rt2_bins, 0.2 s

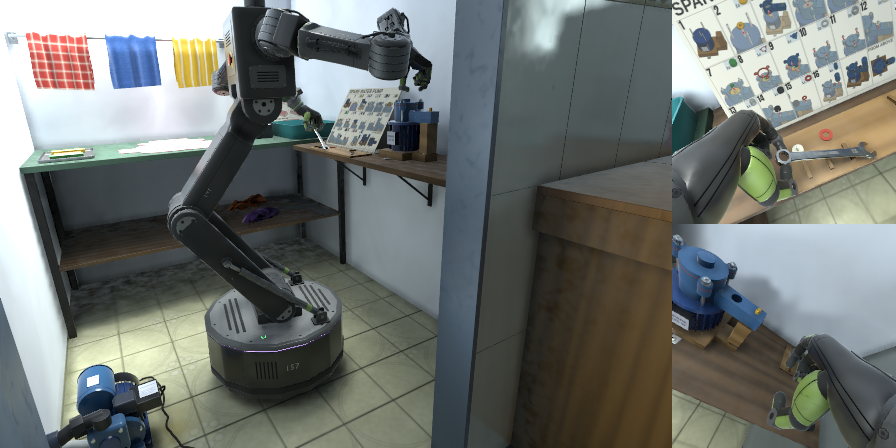R 473 -183 1007, 0 0 -100, 99 13 0, 23, tips 17 21 106, 17 73 107, 6 44 74, -10 40 66, -21 39 60. L 355 498 835, 6 -33 -94, -99 -17 0, 8, tips 16 -27 106, 19 -55 108, 7 -45 63, -10 -43 56, -22 -42 51. Base. Camera -236 -1365 1027, 32 89 -32, 94 -35 -3

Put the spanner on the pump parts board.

0 128 128 128 128 128 128 192 128 128 128 128 128 128 128 128 128 128 128 128 128 128 128 127 135 115 135 129 128 255 128 128 128 128 128 128 128 128 128 128 128 128 128 128 128 128 128 128
